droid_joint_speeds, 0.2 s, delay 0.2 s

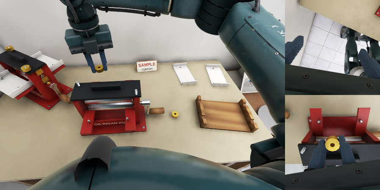R joints 101 7 -91 76 -80 93 -113, 482 26 220, 1 -1 -100, 4 -100 1, 26. L joints 14 119 13 112 127 -103 26, 299 387 377, 0 0 -100, 0 -100 0, 110. Torso joints 377. Base. Head -15 50. Camera 104 -20 501, 62 -16 -76, -25 -97 0

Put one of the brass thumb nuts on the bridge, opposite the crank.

[0.01, -0.29, 0.04, -0.22, 0.00, 0.00, -0.19, 1.00, 0.00, 0.00, 0.00, 0.00, 0.00, 0.00, 0.00, 0.00, 0.000, 0.000, 0.000, 0.00, 0.00, 0.00]
